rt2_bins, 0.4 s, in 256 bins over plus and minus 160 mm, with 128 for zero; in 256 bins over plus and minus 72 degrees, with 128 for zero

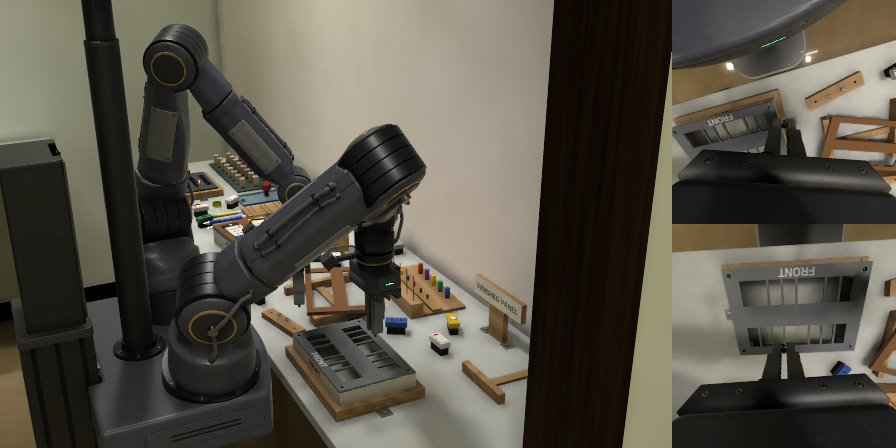R 377 -107 870, 0 0 -100, -4 100 0, 7. L 289 44 881, 0 1 -100, 35 94 1, 7. Base. Camera -200 -1285 1576, 37 86 -36, 92 -40 -2

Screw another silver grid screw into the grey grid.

0 147 72 118 128 128 196 255 120 111 102 128 128 128 255 128 128 128
